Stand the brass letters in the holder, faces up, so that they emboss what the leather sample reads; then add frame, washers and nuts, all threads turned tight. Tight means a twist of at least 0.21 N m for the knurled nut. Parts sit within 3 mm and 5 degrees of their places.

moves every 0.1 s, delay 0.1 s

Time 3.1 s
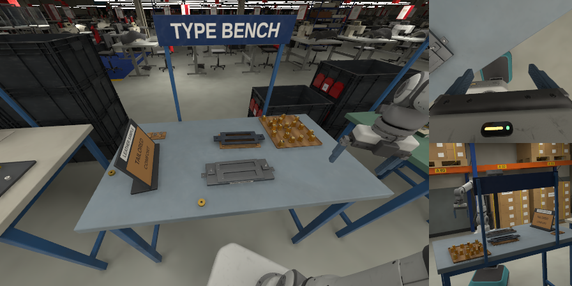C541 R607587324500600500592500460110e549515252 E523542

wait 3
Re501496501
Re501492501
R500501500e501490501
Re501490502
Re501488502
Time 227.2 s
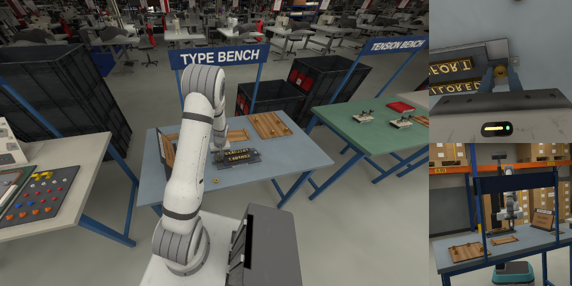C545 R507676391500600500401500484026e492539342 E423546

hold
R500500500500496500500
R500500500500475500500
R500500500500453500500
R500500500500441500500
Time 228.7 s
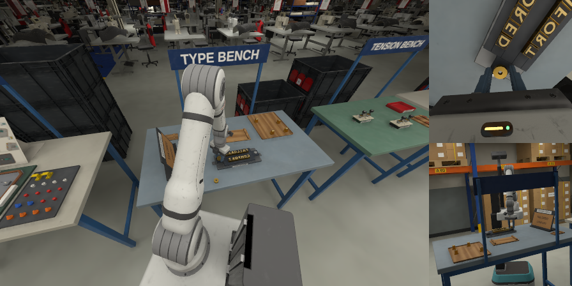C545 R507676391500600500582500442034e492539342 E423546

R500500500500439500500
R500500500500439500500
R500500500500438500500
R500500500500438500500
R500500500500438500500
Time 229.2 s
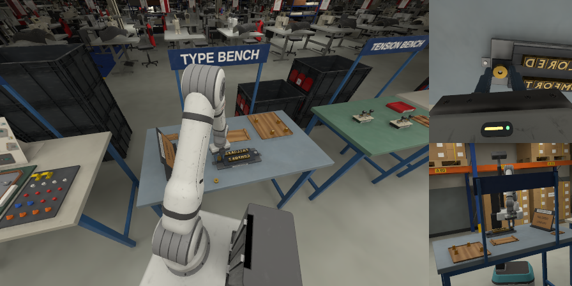C545 R507676391500600500582500558034e492539342 E423546

R500500500500438500500
R500500500500438500500
R500500500500438500500
R499499500500438500500
R499499500500438500500
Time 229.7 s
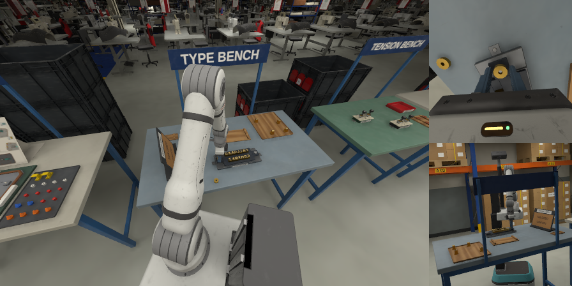C545 R507676391500600500494500600034e492539342 E423546

R500500500500442500466
R500500500500463500500
hold
hold
R500500500500504500500
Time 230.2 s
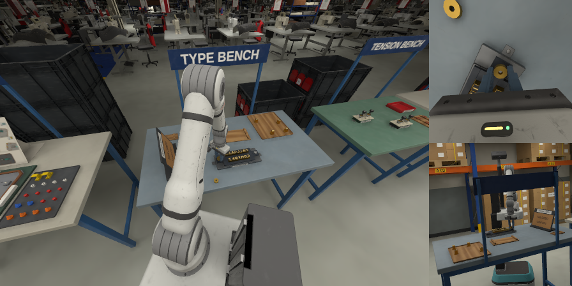C545 R507676391500600500426500567025e492539342 E423546

R500500500500525500500
R500500500501548500500
R500500500501559500500
R500500500500561500500
R500500500500562500500
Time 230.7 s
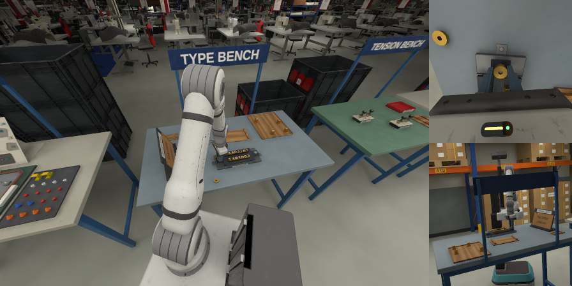C545 R507676391500600500473500596025e492539342 E423546

R500500500500562500500
R500500500500562500500
R500500500500562500500
R500500500500562500500
R500500500500562500500
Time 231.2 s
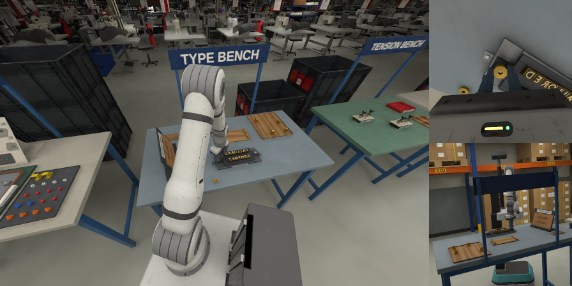C545 R507676391500600500575500566025e492539342 E423546

R500500500500562500500
R500500500500562500500
R500500500500562500500
R500500500500562500500
R500500500500562500500
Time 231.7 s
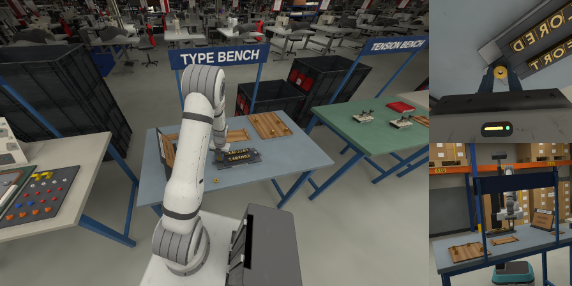C545 R507676391500600500592500461025e492539342 E423546

R500500500500562500500
R500500500500562500500
R500500500500562500500
R500500500500562500500
R500500500500562500500
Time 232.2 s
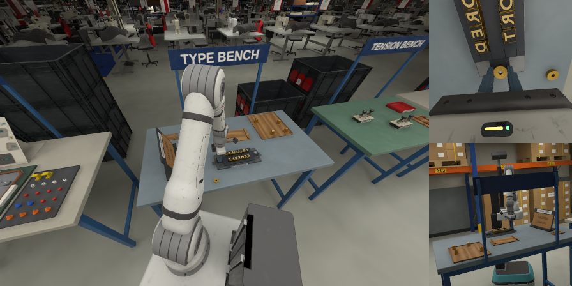C545 R507676391500600500504500400025e492539342 E423546

R500500500500562500500
R500500500500562500500
R500500500500562500500
R500500500500558500500
R500500500500537500500
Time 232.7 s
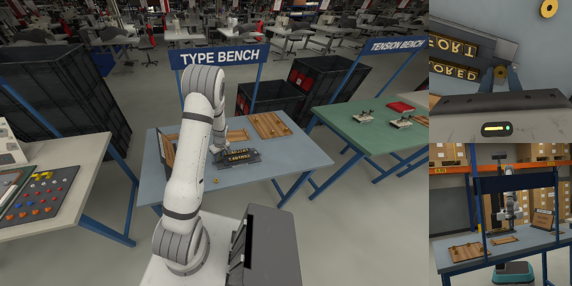C545 R507676391500600500412500453025e492539342 E423546

R500500500500514500500
hold
hold
R500500500500500500510
R500500500500500500509
hold
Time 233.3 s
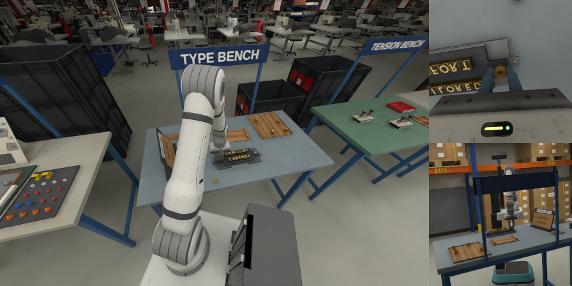C545 R507676391500600500401500484025e492539342 E423546

hold
R500500500500496500500
R500500500500475500500
R500499500500453500500
R500499500500441500500
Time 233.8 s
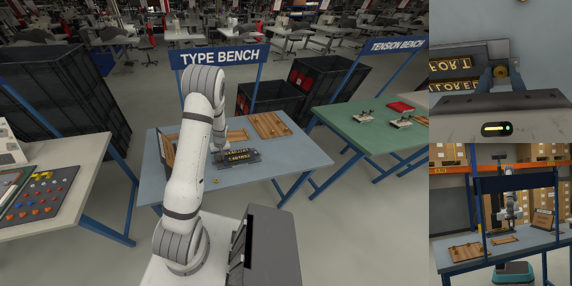C545 R507676391500600500404500470034e492539342 E423546

R500500500500438500500
R500500500500438500500
R500500500500438500500
R500500500500438500500
R500500500500438500500
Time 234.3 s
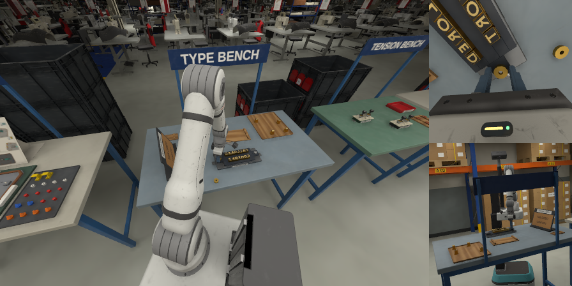C545 R507676391500600500483500401034e492539342 E423546

R500500500500438500500
R500500500500438500500
R500500500500438500500
R500500500500438500500
R500500500500438500500
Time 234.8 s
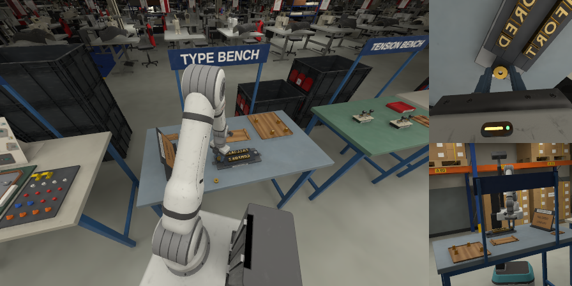C545 R507676391500600500582500442034e492539342 E423546

R500499500500438499500
R500499500500438499500
R500500500500438500500
R500500500500439500500
R500500500500439500500
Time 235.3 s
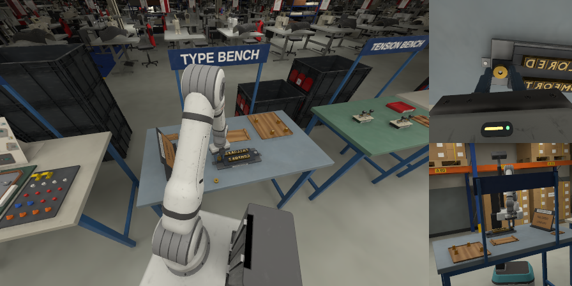C545 R507676391500600500587500549034e492539342 E423546

R500500500500438500500
R500500500500438500500
R500500500500438500500
R500500500500438500500
R500500500500438500500
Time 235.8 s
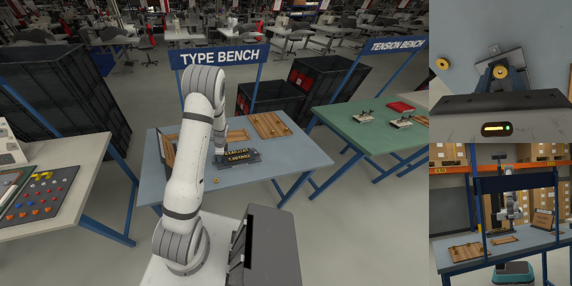C545 R507676391500600500494500600034e492539342 E423546

R500500500500442500466
R500500500500463500500
R499499500500486500500
hold
R500500499
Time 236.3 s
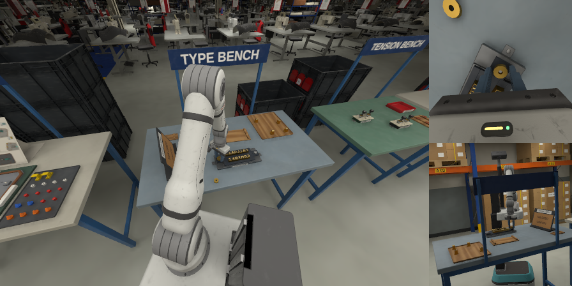C545 R507676391500600500426500567034e492539342 E423546

hold
R500500500
hold
R500500500500504500500
R500500500500524500500
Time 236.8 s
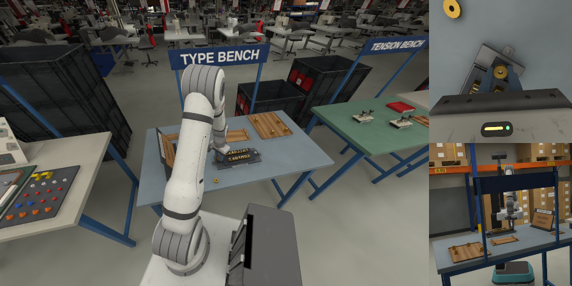C545 R507676391500600500426500567025e492539342 E423546

R500500500500547500500
R500500500500559500500
R500500500500561500500
R500500500500561500500
R500500500500561500500
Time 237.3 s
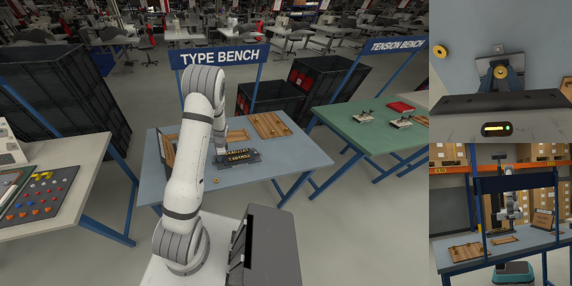C545 R507676391500600500495500600025e492539342 E423546

R500500500500561500500
R500500500500561500500
R500500500500561500500
R500500500500561500500
R500500500500561500500
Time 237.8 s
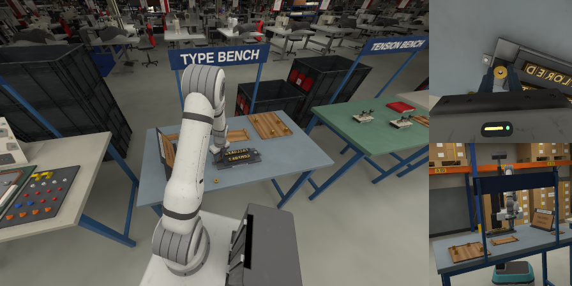C545 R507676391500600500587500550025e492539342 E423546

R500500500500562500500
R500500500500562500500
R500500500500561500500
R500500500500561500500
R500500500500561500500
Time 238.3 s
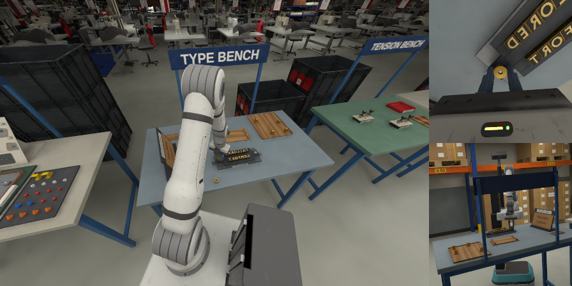C545 R507676391500600500583500444025e492539342 E423546

R500500500500561500500
R500500500500557500500
R500500500500537500500
R500500500500516500500
hold
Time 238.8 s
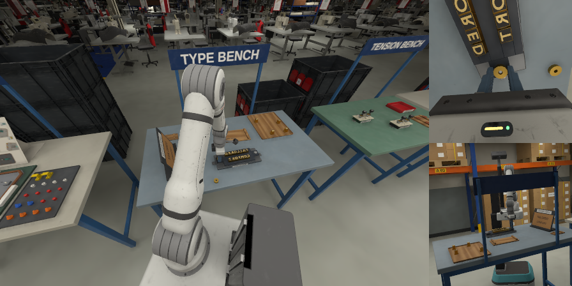C545 R507676391500600500502500400027e492539342 E423546

hold
R500500500500517500500
R500500500500534500500
R500500500500542500500
R500500500500540500500
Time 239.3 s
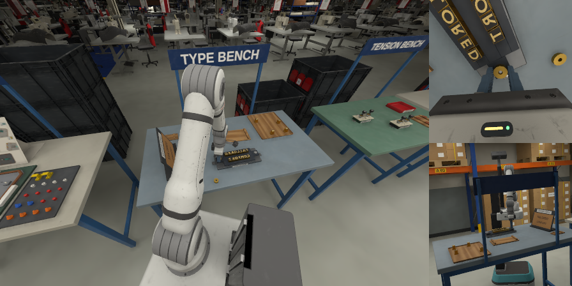C545 R507676391500600500476500403028e492539342 E423546

R500500500500528500500
R500500500500516500500
hold
R500500500500503500500
hold
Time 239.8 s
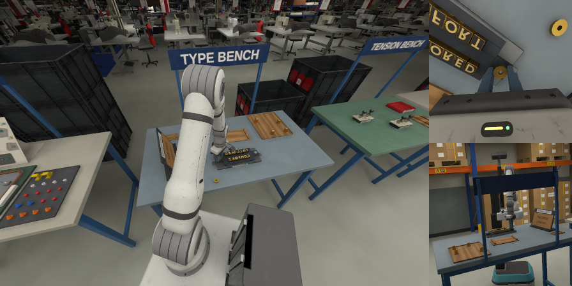C545 R507676391500600500438500422026e492539342 E423546

hold
R500500500500501500514
hold
hold
hold
hold
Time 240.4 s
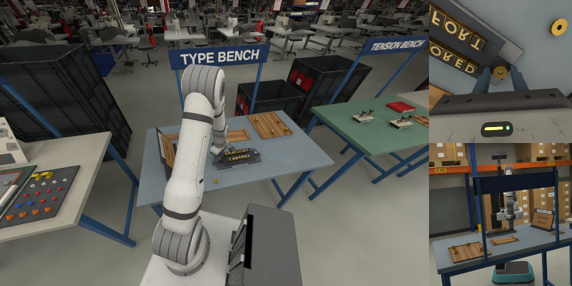C545 R507676391500600500437500422040e492539342 E423546

hold
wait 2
R500493499500499500500
R500486497500495500500
R498482490500481500500
R497484482500466500500
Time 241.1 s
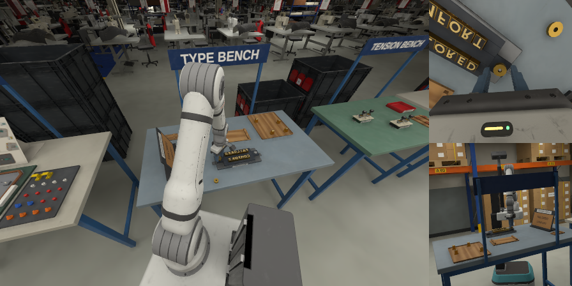C545 R507673390500600500442500419040e492538340 E423546

R496490475500455500500
R496497472500450500500
R496500471500447500500
R496500471499446500500
R496500471499446500500
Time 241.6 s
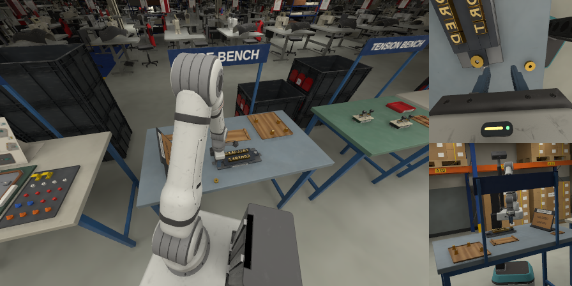C545 R505669377500600501524500403040e490531331 E423546

R496500471500447500500
R495500472500447500500
R495501472500448500500
R496508477499456500500
R498515482499467500500
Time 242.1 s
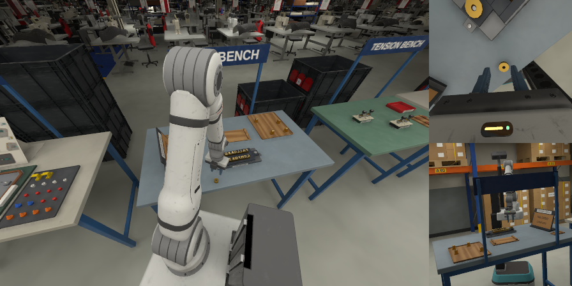C545 R502670362500600501593500463040e489527325 E423546

R499517490499481500500
R500514496500492500500
R499508499
hold
hold
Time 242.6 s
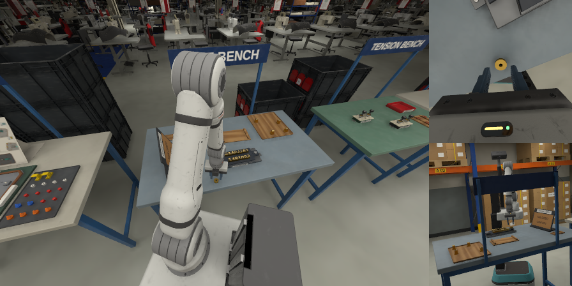C545 R501676358500600500599500486040e491529329 E423546

hold
R501504500500501500500
R501509500500502500500
R500515500500504500500
R500517500500505500500
R500514500500504500500
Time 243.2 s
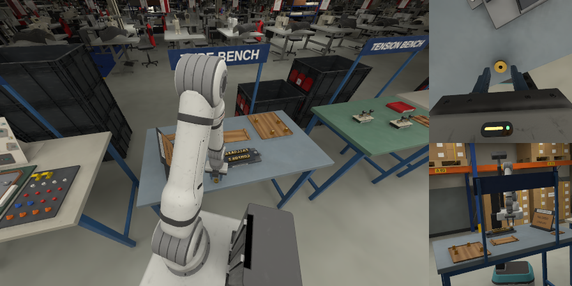C545 R502680358500600500599500483040e492532332 E423546

R500510500500503500500
R500506499
R500503500
R500501500
hold
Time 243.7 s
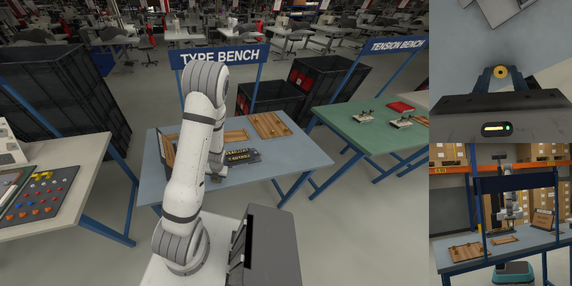C545 R502685358500600500598500479040e494535337 E423546

R500500500500500500460
hold
hold
hold
hold
hold
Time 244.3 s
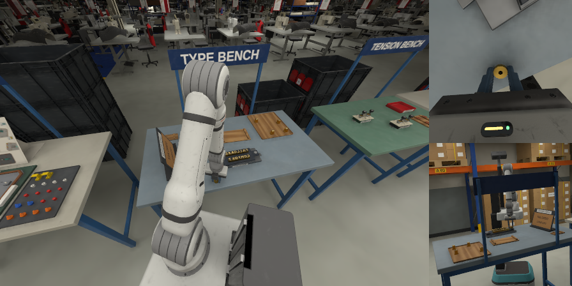C545 R502685358500600500598500479026e494536337 E423546

hold
hold
R500492500
R500482500500499500500
R503467502500496500500
R510459507500489500500
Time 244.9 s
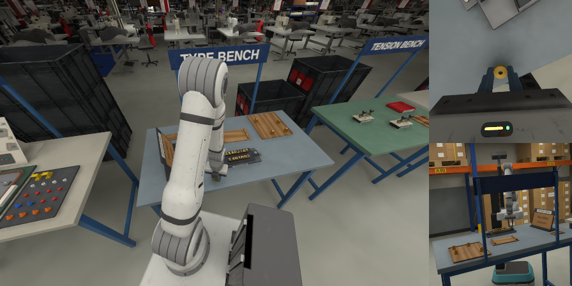C545 R502680358500600500598500480026e493533334 E423546

R526468519500472500500
R542485531500456500500
R550497538499448500500
R551500539500446500500
R550500537501446499500
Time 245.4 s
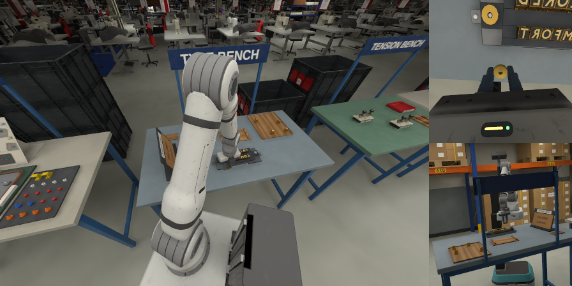C545 R523669373499600499585501553026e500532329 E423546

R551500537501446499500
R551500538500446499500
R551500538500446500500
R548500536501448500500
R545500534501451500500
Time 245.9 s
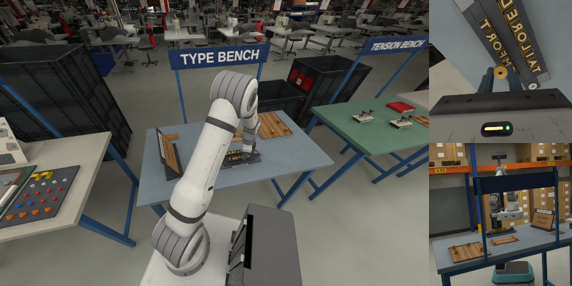C545 R547669391499600499514501599026e511541336 E423546

R538500529501458499500
R530500523501467499500
R520502514501478499500
R511504508500488500500
R504503504500495500500
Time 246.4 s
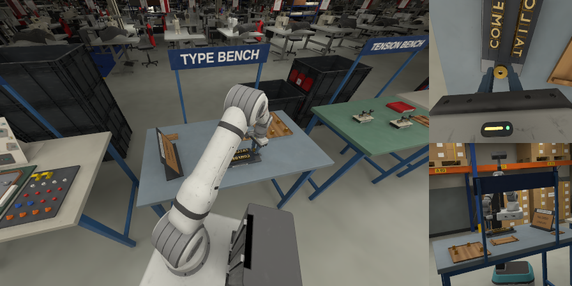C545 R563670402500600500455500589026e520553343 E423546

hold
hold
hold
R501501501
R504503502
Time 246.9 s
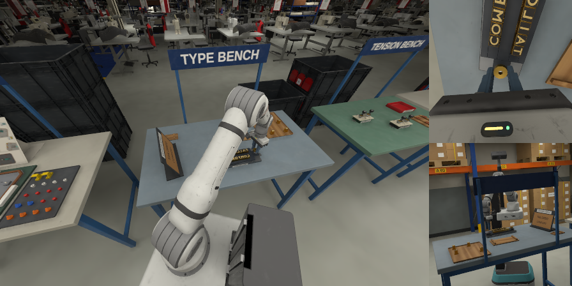C545 R564670403500600500453500588026e520554343 E423546

R505506502
R505507502
R503506502
R502505501
R500504500
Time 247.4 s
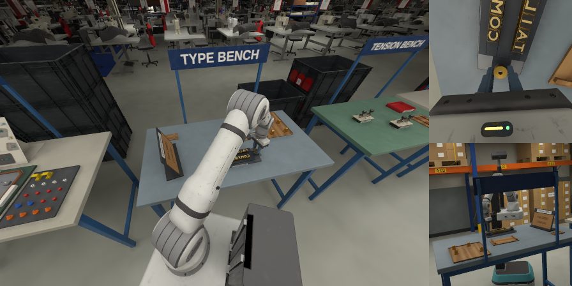C545 R566674404500600500453500588026e522558345 E423546

R500503500
R500502500
R500502500500504500500
R500501499500525500500
R500500500500547500500
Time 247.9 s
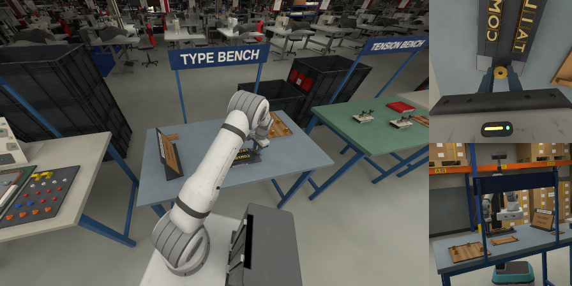C545 R566675404500600500458500591025e523558345 E423546

R500500500500559500500
R500500499500562500500
R500500499500562500500
R500500499500562500500
R500500499500562500500
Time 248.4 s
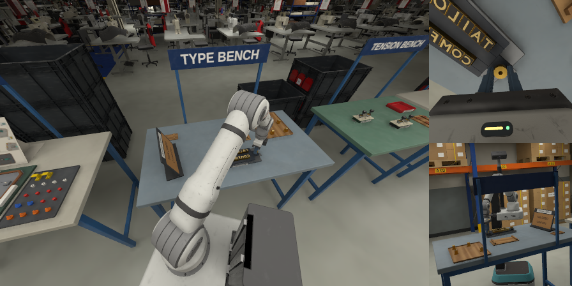C545 R566675404500600500560500580025e523558345 E423546

R500500499500562500500
R500500499500562500500
R500500499500562500500
R500500499500562500500
R500500499500562500500
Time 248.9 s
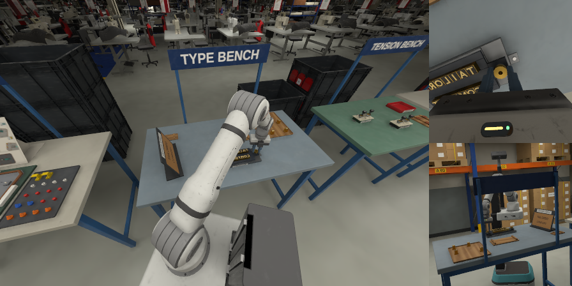C545 R566675404500600500598500481025e523558345 E423546

R499500499500562500500
R499500499500562500500
R499500499500562500500
R499500499500562500500
R499500499500562500500
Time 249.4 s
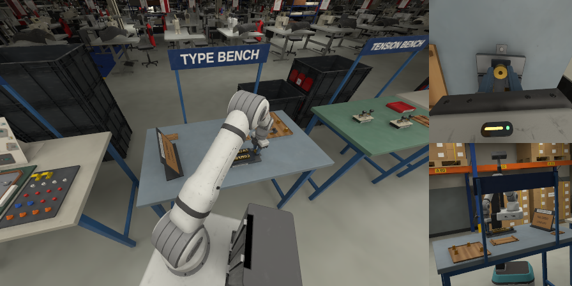C545 R566675404500600500525500403025e523558345 E423546

R499500499500562500500
R499500499500562501500
R499500500500562501500
R499500500500562500500
R499500500500562500500
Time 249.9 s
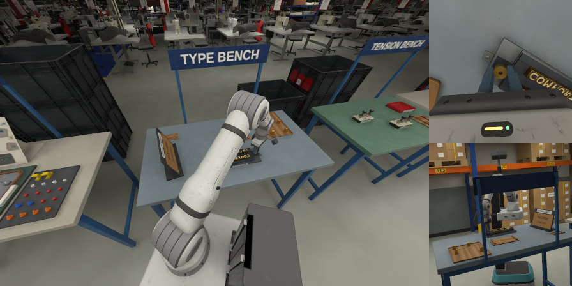C545 R566675404500600500424500435025e523558345 E423546

R499500500500562500500
R500500500500558500500
R500500500500537500500
R500500500500514500500
hold
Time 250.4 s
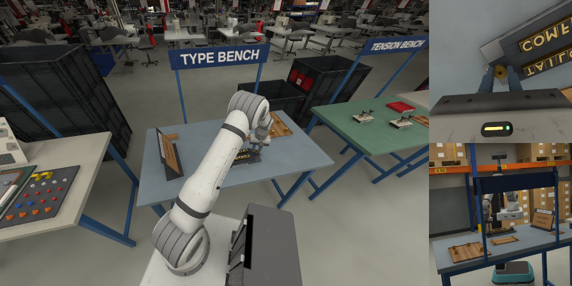C545 R566675404500600500402500518025e523558345 E423546

hold
R500500500500500500510
R500500500500500500509
hold
hold
R500500500500487500500
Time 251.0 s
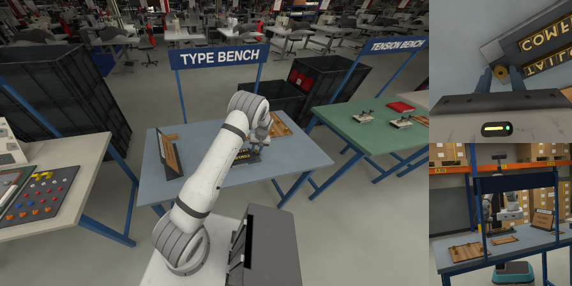C545 R566675404500600500402500519034e523558345 E423546

R500500500500463500500
R500500500500445500500
R500499500500439500500
R500499500500438500500
R500500500500438500500
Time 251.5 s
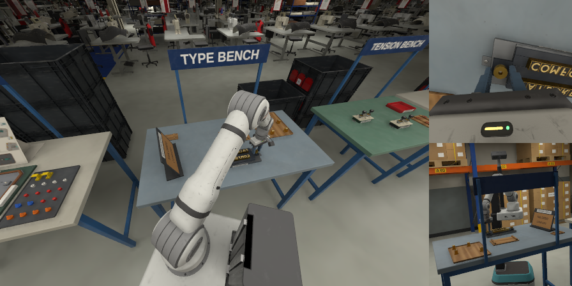C545 R566675404500600500418500443034e523558345 E423546

R500500500500438500500
R499500500500438500500
R499500500500438500500
R500500500500438500500
R500500500500438500500
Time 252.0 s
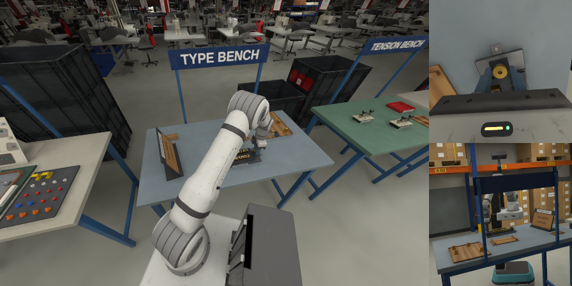C545 R566675404500600500516500401034e523558345 E423546

R500500500500438500500
R500500500500438500500
R500500501500438500500
R500500500500438500500
R500499500500438499500
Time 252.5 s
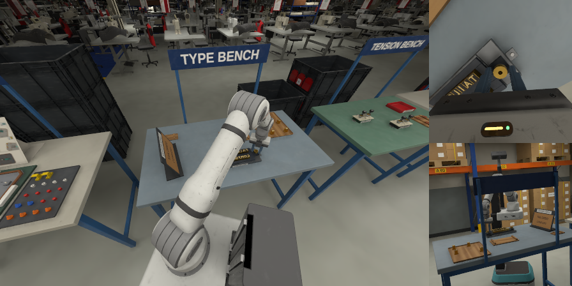C545 R566675404500600500596500472034e523559345 E423546

R500499500500438499500
R500500500500438500500
R500500500500438500500
R500500500500439500500
R500500500500439500500
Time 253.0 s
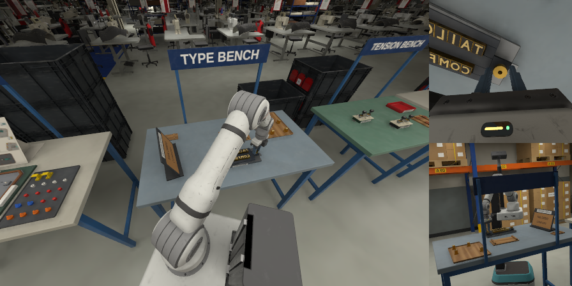C545 R566675404500600500567500574034e523559345 E423546

R500500500500438500500
R500500500500438500500
R500500500500438500500
R499500500500451500466
R500500500500475500500
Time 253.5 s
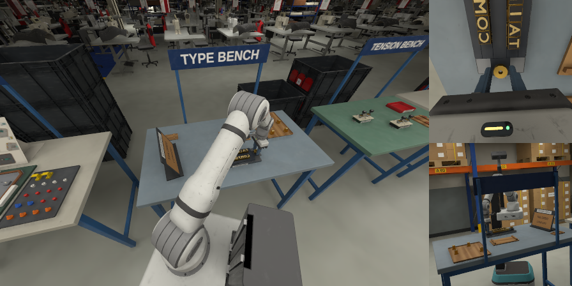C545 R567675404500600500464500593034e523559345 E423546

R500499500
hold
hold
hold
R500500500500514500500
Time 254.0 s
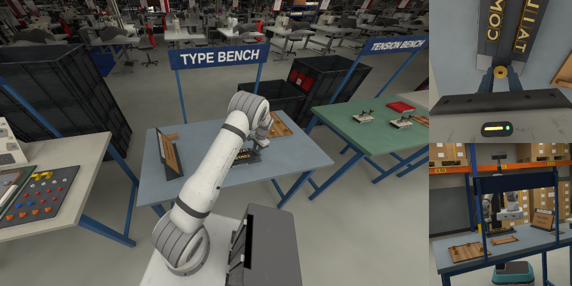C545 R566675404500600500453500588026e523559345 E423546

R500500500500537500500
R500500500500555500500
R499500500500561500500
R499500500500562500500
R499500500500562500500
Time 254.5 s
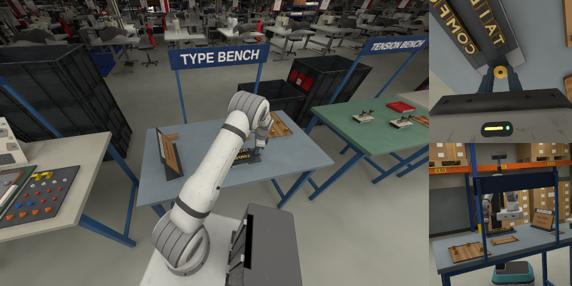C545 R566675404500600500530500596025e523559345 E423546

R500500501500562500500
R500500501500562500500
R500500501500562500500
R500500501500562500500
R500500501500562500500
